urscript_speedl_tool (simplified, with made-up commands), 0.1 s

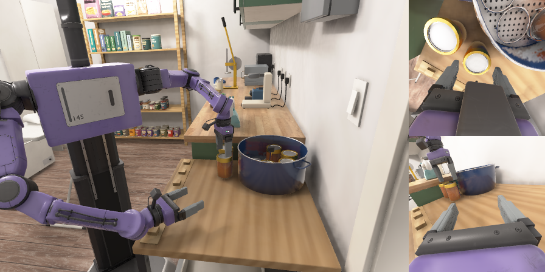R -67 497 686, 81 0 58, 58 0 -81, 92. L 66 454 973, 0 100 0, 35 0 -94, 81. Base. Camera 586, -2 36 93, 100 5 0

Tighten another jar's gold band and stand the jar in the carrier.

right: speedl(in_tool([0.000, 0.000, 0.000, 0.00, 0.00, 0.00]), a=5)
right: rq_move(7)
left: speedl(in_tool([-0.002, 0.001, 0.102, 0.00, 0.00, 0.00]), a=5)
left: rq_move(22)
set_base([0.000, 0.000, 0.00])
